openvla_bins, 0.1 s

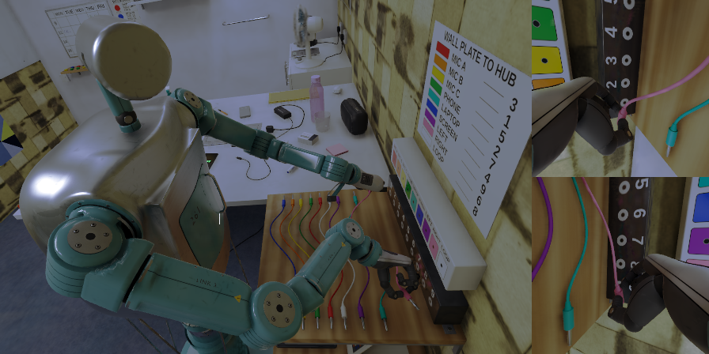R 342 290 739, 34 94 -7, 92 -32 24, 2, tips 18 34 106, 19 58 108, 6 45 63. L 355 38 1037, 31 17 93, -93 -13 34, 2, tips 18 -34 106, 19 -58 108, 6 -44 63. Base. Camera 778, -15 -78 -60

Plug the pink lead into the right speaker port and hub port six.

123 116 122 126 116 122 0 127 129 128 128 127 127 128 128 128 120 127 111 131 142 141 0 128 127 127 128 129 127 128 128 128 128 128 128
